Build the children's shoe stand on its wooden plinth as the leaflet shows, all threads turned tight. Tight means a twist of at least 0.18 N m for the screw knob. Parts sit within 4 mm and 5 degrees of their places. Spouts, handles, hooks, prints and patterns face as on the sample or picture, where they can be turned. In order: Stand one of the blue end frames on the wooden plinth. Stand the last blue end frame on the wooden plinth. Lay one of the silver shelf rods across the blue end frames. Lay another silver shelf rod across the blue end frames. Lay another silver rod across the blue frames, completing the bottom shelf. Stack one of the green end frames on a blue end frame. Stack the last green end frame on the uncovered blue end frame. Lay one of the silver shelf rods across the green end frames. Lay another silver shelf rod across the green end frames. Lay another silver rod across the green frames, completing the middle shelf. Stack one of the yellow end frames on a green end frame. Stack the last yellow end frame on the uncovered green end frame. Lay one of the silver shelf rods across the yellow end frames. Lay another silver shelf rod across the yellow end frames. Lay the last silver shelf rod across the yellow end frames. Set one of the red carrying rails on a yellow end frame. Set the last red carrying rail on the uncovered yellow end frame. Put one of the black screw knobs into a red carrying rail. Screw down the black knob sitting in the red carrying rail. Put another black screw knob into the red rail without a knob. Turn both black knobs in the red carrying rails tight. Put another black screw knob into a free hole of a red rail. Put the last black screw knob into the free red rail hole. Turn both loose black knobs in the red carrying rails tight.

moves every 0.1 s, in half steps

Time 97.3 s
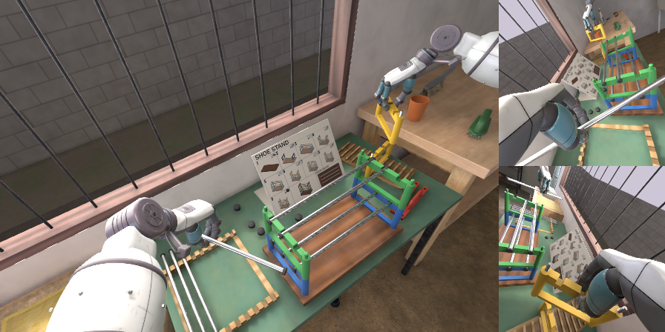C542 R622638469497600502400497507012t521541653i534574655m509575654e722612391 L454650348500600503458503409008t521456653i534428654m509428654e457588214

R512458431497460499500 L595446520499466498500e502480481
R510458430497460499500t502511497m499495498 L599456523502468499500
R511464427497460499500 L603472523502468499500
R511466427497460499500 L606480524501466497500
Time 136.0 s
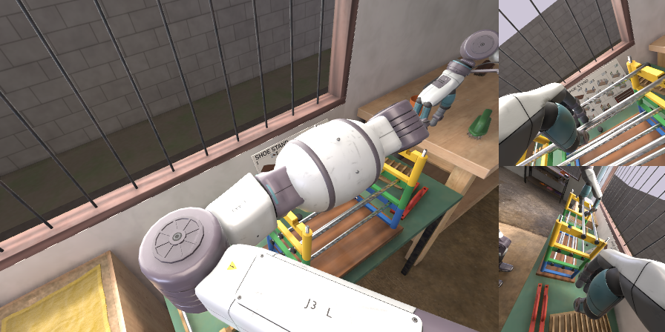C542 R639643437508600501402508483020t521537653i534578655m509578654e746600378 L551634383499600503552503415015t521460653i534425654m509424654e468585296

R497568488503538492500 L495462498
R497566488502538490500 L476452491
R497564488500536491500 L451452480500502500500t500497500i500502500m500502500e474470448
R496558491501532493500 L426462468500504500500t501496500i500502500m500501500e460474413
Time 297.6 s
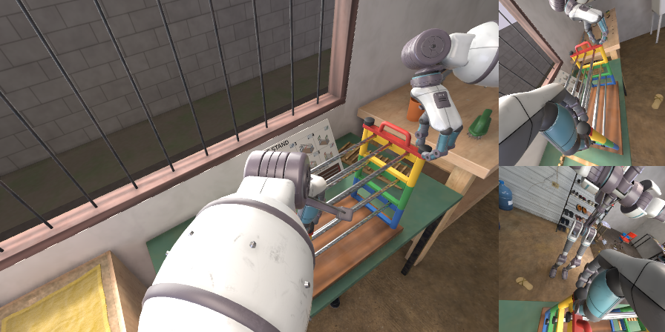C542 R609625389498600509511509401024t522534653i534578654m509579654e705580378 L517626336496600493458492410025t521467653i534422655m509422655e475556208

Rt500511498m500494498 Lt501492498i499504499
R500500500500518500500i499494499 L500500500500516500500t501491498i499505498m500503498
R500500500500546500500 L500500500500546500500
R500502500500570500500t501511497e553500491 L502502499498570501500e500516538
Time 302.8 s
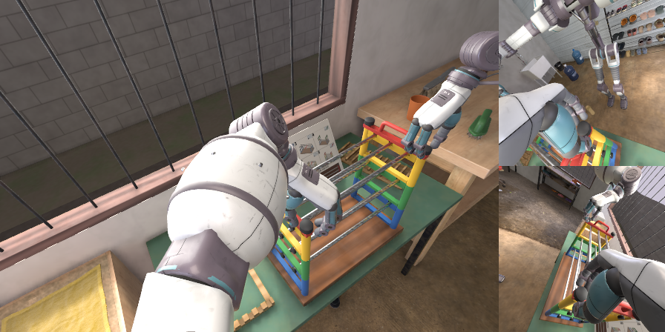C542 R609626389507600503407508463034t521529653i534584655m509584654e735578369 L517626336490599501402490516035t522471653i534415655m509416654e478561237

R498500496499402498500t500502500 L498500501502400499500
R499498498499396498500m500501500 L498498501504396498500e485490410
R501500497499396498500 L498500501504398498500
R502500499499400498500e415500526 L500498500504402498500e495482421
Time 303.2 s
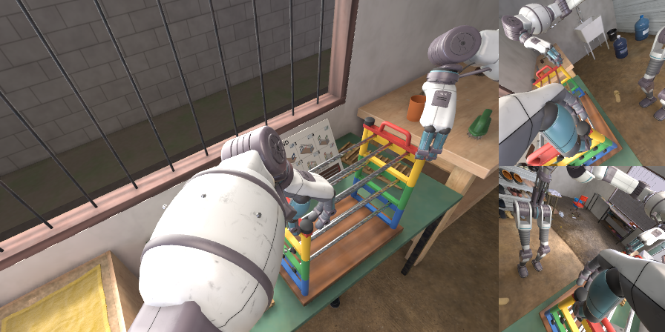C542 R609626389502600508455508411034t521531653i534585655m509585654e720580375 L516626336491599494416490447035t522470653i534415655m509415654e476560220

R500498500501408497500 L501496502504410498500
R500498500501416497500 L500496500504416498500
R501502497500434496500t500504500i499495500m500497500e444496512 L500500500504434498500t500497500i500505499m500503500e502482462
R500500500500462496500t500505500i499494500m500495500 L500500500503462501500t499500500i500506499m500504500
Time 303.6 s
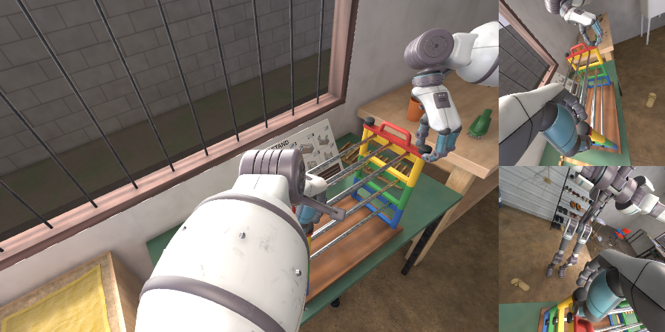C542 R609625389498600508507508401030t521532653i534583655m509583654e707580378 L516626336496600492455491411032t522469653i534417654m509416654e475555210

R501498502501484497500t500501500i500494500 L501498502503486501500i500506500m500504500
R501502502t500499500i500494500m500495500 L503502501t500501500i500504500m500504500
R500502500502502499500i500499500m500495500 L502502499500502500500i500504500m500504500
R500502500502506499500m500495500 L500502500500506500500i500505500m500504500
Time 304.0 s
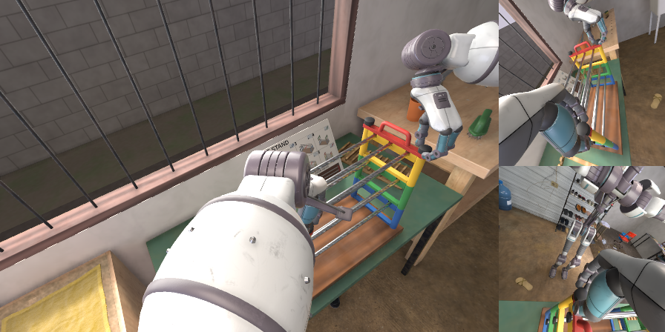C542 R609625389498600509510509401027t521531654i534579655m509578655e705579379 L517626336495600493456491410028t521470653i534423654m509422654e476555209

R498502501500522500500t500505499i500497499m500500499 L500502500500522500500m500504500
R498502501500548500500t501510498i500494499m499498499 L500502500500548500500i499499500m500505500
R499502503500572500500t501513497i499493498m499497498e554500488 L502502499500570500500m500501500e499518536
R499502503498584501500t501511497 L502502499498582501500t500494499i499503499
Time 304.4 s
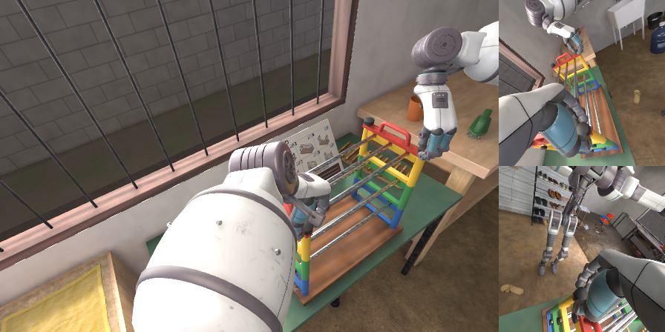C542 R609626389503600509472509404023t521534653i534578655m509578654e711580377 L517626336493600495427491432027t522471653i533423655m509425654e475558213

R499500503499590503500t501511498m500495498e576496478 L502500499498590501500t500489498i500507499m500502499
R499502503501598502500i499493498 L502500499497598499500t500486497i499508498m500504498
R499500503501604502500e588488471 L500500500497604499500t500488498i499507498m500505498e512508589
R499502503499602503500t502511497 L500502500497602499500t500488498i499508498m500506498
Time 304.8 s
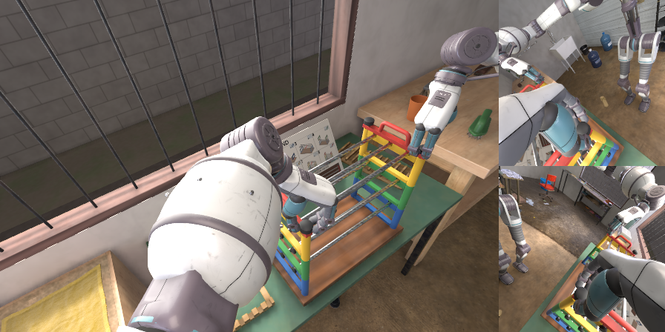C542 R609626389508600505417510446023t521534653i534578655m509578654e726578373 L517626335491600501400491496023t522468653i534425655m509425654e476561227

R501500502500598504500t502510498i499494499m500496499 L500500500498596501500t500490498i499507498m500505498e519498586
R501500502500592504500t501504499i499498499m500499499 L500500500497590503500t500496499i499503499m500502499
R501500502502584504500t499500500i500501500m500501500 L498500501497584503500t500501500i499500500m500499500
R498502501501560502500t500499500 L498502501496560502500i500499500e515498552
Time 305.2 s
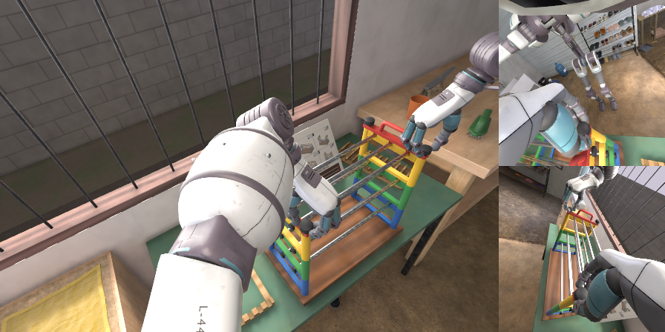C542 R609626389508600499400508505025t520533653i534579655m509579654e738576368 L517626335493600506417491555026t522469653i534423655m509423654e480562241

R497500499501530502500i500501500m500501500 L499500503498532501500t500501500m500499500
R498500501501510502500t501499500i500501500m500501500 L496500502499512503500i500499500m500499500
Rt501498500i500503500m500502500 Lt499503500i500498500m500497500
R500500500t501496500i500504500m500504500 Lt500504499i499496499m500495499
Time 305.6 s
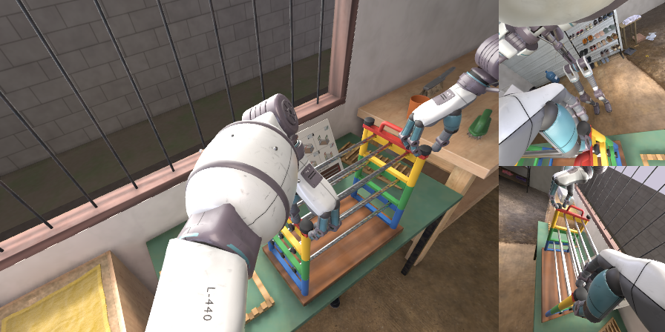C542 R608626389508600499401508513030t521531653i534581655m509581654e740575367 L517626335493600506422490562030t522471653i534420655m509421654e481561245

R500502500500500500500t500497500m500503500 Lt500502500
R500500500500498500500t500499500i500503500m500503500 L500500500498498501500m500498500
R499500498500472500500t500501500i500503500e491496504 L501500502500472500500t500498500i500498500m500497500
R501500497500440500500t500502500 L501500502500440500500t500497500i500497500m500497501
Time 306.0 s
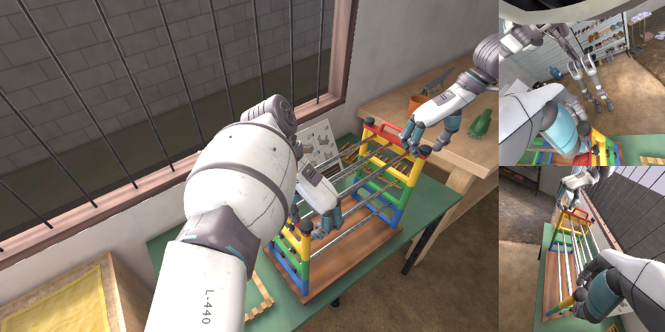C542 R609626389508600500400508500035t521529653i534585655m509584654e739575367 L517626336491600505415490552034t522471653i533417654m509417654e481561244

R499500498500418500500 L498500501500416500500e482498438
R498502496499408498500 L498502501502408499500
R499500498499402498500i499500500m500501500 L499500503504404498500e481494416
R501500497499398498500 L498500501504398498500
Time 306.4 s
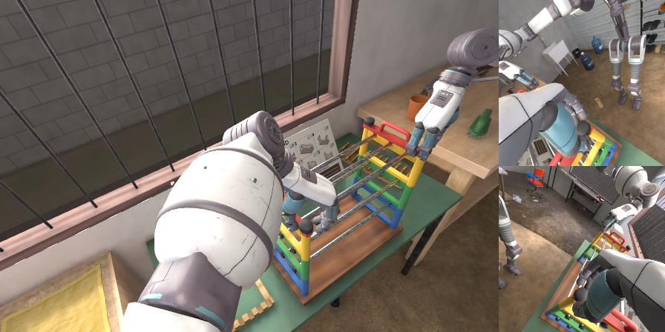C542 R609626389506600506422508438034t521531653i534586655m509585654e730578371 L517627336490599499401490488034t522469653i533415654m509415655e477560231

R502498499499396498500e417506529 L498498501502396499500e488490411
R502498499499400498500 L500498500504400498500
R502500499501406497500e418498522 L500498500504406498500e495480427
R502502499501412497500 L500500500504412498500
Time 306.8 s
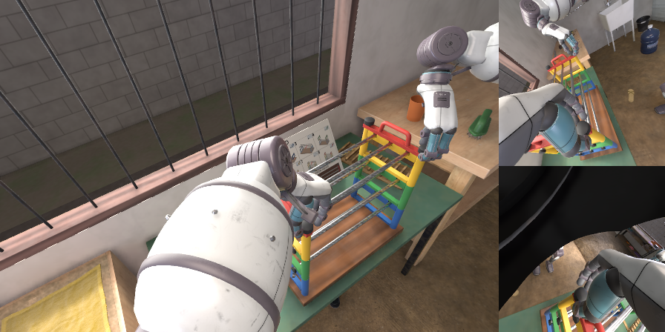C542 R609626389500600509480509402034t521531653i533586655m509585654e714579377 L516626336493599493432490427034t522469653i533415654m509415655e475557215

R500498500501424497500t500502500i500497500m500499500 L501496502504424498500t499498500i500501500m500502500
R500500500500450496500t500505500i500494500m500496500e456494509 L502498499504452498500t499495500i500504500m500505500
R500502500500476496500t500505500 L502500499502478499500m500505500
Rt500499500i500494500m500496500 Lt500501500i500504500m500505500e501494497
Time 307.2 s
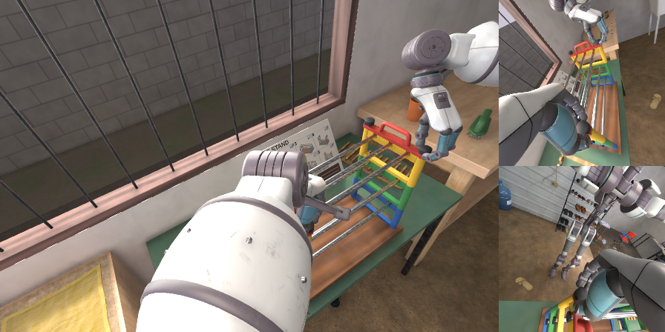C542 R609626389498600508511509401027t521533653i533580655m509582654e705579378 L516626336496600492457491410027t521466653i533418654m509420655e476555209

R500502500500500500500t500498500i500494500m500496501 L501500502501500502500i500504500m500505500
R500502500500504500500i500499500m500496501 L501502502501504502500i500505500m500501500
R500500500500514500500m500495500 L500502500502514499500i500505500
R498502501500538500500t500502499i500498499m500499499 L500502500500538500500t501498500i501500500m500502499
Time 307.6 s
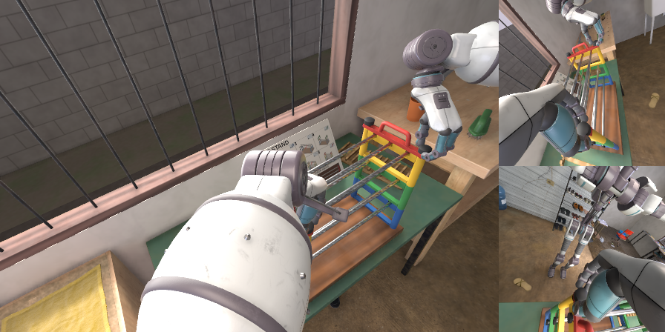C542 R609626389499600509503509400027t521531653i533578655m509578655e706579378 L516626336495600493451492413027t521469653i534422655m509421655e476555209

R498502501500562500500t500507499i500495499m500498499e546500490 L501502497500562500500t501493499i500501499m500504499e498516529
R499502503500580500500t501510498i500493498m500496498 L502502499500578500500t501489498i499503499m500506498
R499500503500588500500t501513497i499493498m499494498e570496481 L503500501499586498500t500488497i499505498m499506498
R499500503499596503500 L503502501497596499500
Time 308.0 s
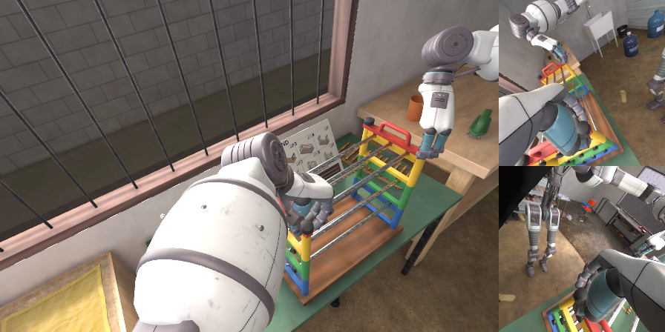C542 R609626389505600508449509415023t521533653i534576654m509577654e717579376 L517626335492600497412491454024t522466653i534422654m509423654e475559217

R499500503499602503500e588492471 L502500499498602501500t500489498i499506499m500506498e510510588
R502500504499604503500i499493498 L500500500498602501500i499506499
R502500504501600502500 L500500500496598502500e518500588
R499500503502594504500t501506499i499496499m500497499 L500500500496594502500t500494499i500503499m500504499
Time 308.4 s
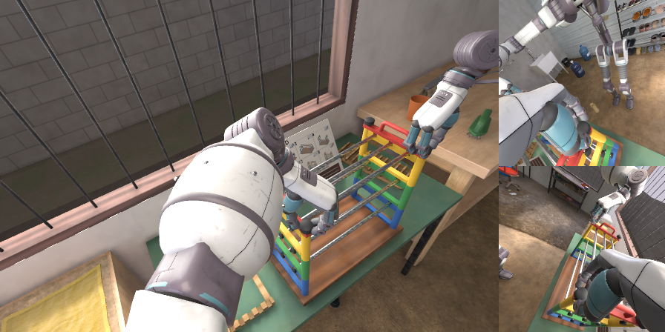C542 R609626389509600502405509470023t521533653i534576654m508577654e732577370 L517626335491600504403491523024t522466653i534422655m509423655e478561233

R498500501502588504500t500501500i499500500m500499500 L500500500496588502500t500499500i500500499m499500500e521494574
R500500500502570504500t501500500i500501500m500500499e538484483 L500502500496572502500t500500499i500499500
R501500502501542502500t502500500i500502500m499499499 L498500501497542503500t500501500m500499500
Ri500502500m499498499 L498500501499516503500i500499500m500499500
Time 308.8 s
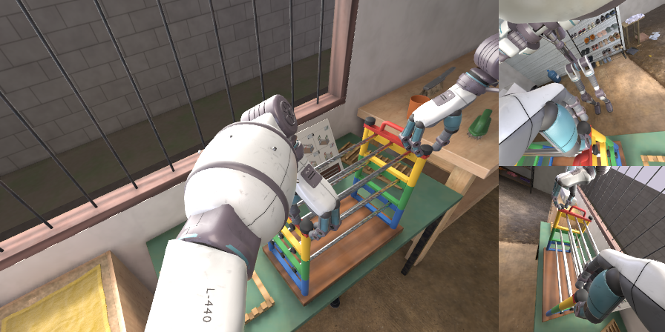C542 R609626389508600498401508511030t518529653i534577654m509583656e739574367 L517627335493600506422491561027t522468653i534420655m509422655e481561244

R500500500500500500500t503501500i500502500m499498499 L498500501498500501500t499501500i500499500m500498500
R500500500500482500500t504499499i500504500m499500498 L500500500498480501500t500503500i500497500m500496500
R500500500500456500500t504499499 L501500502500452500500i500497500e490498469
R499500498502432499500t503498499 L501500502501430502500t500501500i500496500m500497500
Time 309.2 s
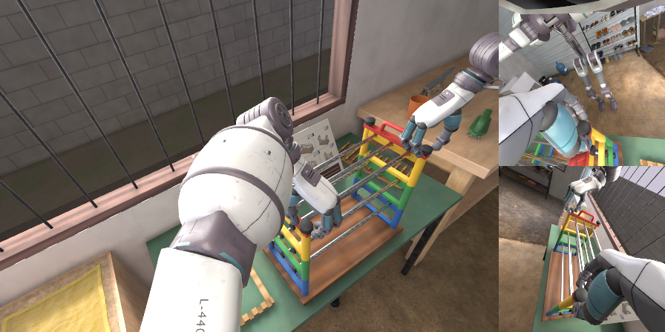C542 R609626389508600500401508490033t522529652i534581654m508582654e738575368 L517627336491600504410490543033t522471653i534417655m509418655e480561242

R498498496502416499500t501500500i500502500 L498500501500416500500m500496500e483498435
R498500496500406500500t500501501i500504500m501503501 L497500499502408499500t499498500
R499498498499398498500t499502501 L496498502504400498500t499499500e482496413
R501502497499396498500t499502500e416510532 L498500501502396499500
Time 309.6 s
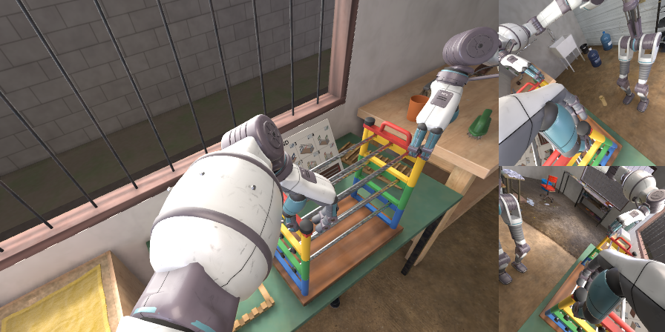C542 R609626389505600507429508430035t522529653i534585654m509585655e728578372 L517627336490599497403490477034t521469653i534415655m509415655e477560228

R502500499499398498500 L498498501504398498500
R502498499499402498500t500501500e416500523 L500496500504402498500e495482421
R501498497499410498500 L500498500504410498500
R500498500501418497500m500499500 L501498502504418500500t500499500i500501500m500501500
